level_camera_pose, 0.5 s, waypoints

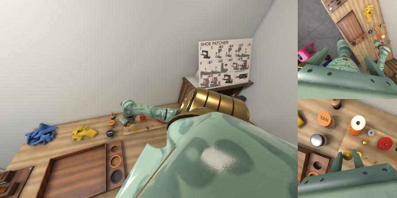R -149 595 402, -22 96 16, 64 2 77, 31. L -336 82 66, 0 100 0, 50 0 87, 110. Base. Head -60 42. Camera 1449, 0 67 74, 100 0 0
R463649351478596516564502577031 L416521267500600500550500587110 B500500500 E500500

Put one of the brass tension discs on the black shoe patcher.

R487633353482596520579502561021
